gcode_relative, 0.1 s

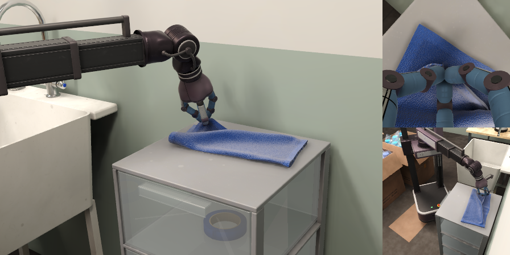R 779 300 926, 27 35 -90, 85 -52 6, 1, tips 0 -10 143, 7 3 142, -9 3 142. Camera 568 -897 1354, 13 93 -35, 99 -16 -4

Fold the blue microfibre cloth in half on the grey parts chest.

G91 G1 X-3.6 Y5.9 Z-2.1 A-2.1 B-1.0 C4.0 S26.1
M100 (index) -0.6 -0.3 -1.1
